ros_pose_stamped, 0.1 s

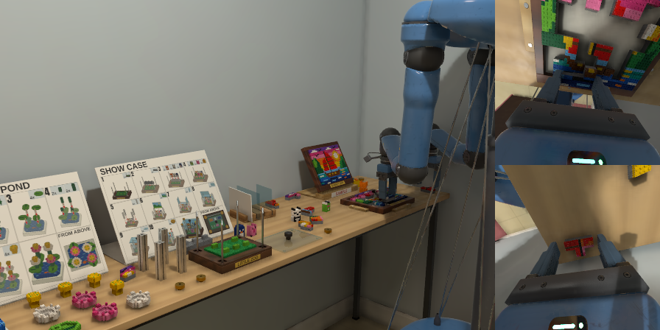R 342 -369 44, 0 0 -100, 100 -9 -1, 72. L 335 -42 57, -1 0 -100, 2 -100 0, 59. Base. Camera -747 1731 603, 71 -67 -21, -69 -73 0
right_pose: {position: {x: 0.3422, y: -0.3685, z: 0.0437}, orientation: {x: -0.739, y: -0.674, z: 0.000, w: 0.003}}
right_gripper: {position: 0.0724}
left_pose: {position: {x: 0.3355, y: -0.0416, z: 0.0569}, orientation: {x: -1.000, y: -0.009, z: 0.003, w: 0.002}}
left_gripper: {position: 0.0587}
base: {forward: 0.0000, left: 0.0000, turn_left: 0.000}

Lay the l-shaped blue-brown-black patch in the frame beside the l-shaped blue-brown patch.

right_pose: {position: {x: 0.3423, y: -0.3686, z: 0.0420}, orientation: {x: -0.739, y: -0.674, z: 0.000, w: 0.003}}
left_pose: {position: {x: 0.3352, y: -0.0419, z: 0.0552}, orientation: {x: -1.000, y: -0.007, z: 0.003, w: 0.002}}
left_gripper: {position: 0.0506}
base: {forward: 0.0000, left: 0.0002, turn_left: 0.000}
